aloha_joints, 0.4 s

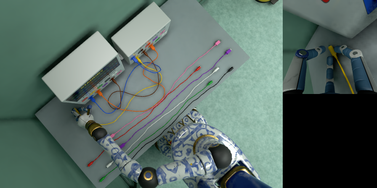R joints -69 81 -59 70 99 13 147, 698 415 29, 78 19 -59, -58 -13 -81, 26, tips 0 -21 146, 18 10 147, -18 11 147. Torso joints 561. Base. Camera 454 126 1274, 6 -5 -100, -66 -75 0
[-1.210, 1.418, -1.032, 1.229, 1.723, 0.224, 2.570, 0.18, 0.000, -0.021, 0.146, 0.018, 0.010, 0.147, -0.018, 0.011, 0.147, 0.561, 0.000, 0.000, 0.000]

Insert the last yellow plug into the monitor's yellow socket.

[-1.188, 1.446, -1.016, 1.190, 1.728, 0.207, 2.575, 0.10, 0.000, -0.013, 0.146, 0.013, 0.007, 0.147, -0.014, 0.008, 0.147, 0.561, 0.000, 0.000, 0.000]
